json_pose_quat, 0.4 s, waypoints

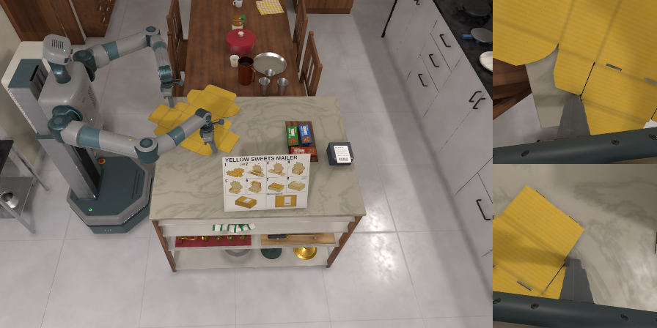R 780 -163 15, 19 -11 -98, -1 -99 11, 0. L 514 195 12, 0 0 -100, -1 -100 0, 0. Base. Camera 859 -1394 1637, 5 57 -82, 100 -4 3
{"right": {"position": [0.780, -0.163, 0.015], "rotation": [0.053, 0.994, -0.002, 0.096], "gripper": 0.000}, "left": {"position": [0.514, 0.195, 0.012], "rotation": [0.001, -1.000, 0.004, 0.001], "gripper": 0.000}, "base": [0.000, 0.000, 0.000]}

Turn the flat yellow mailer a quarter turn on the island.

{"right": {"position": [0.712, -0.200, 0.013], "rotation": [0.032, 0.999, -0.001, 0.037]}, "left": {"position": [0.539, 0.214, 0.012], "rotation": [0.000, -1.000, 0.003, 0.001]}}
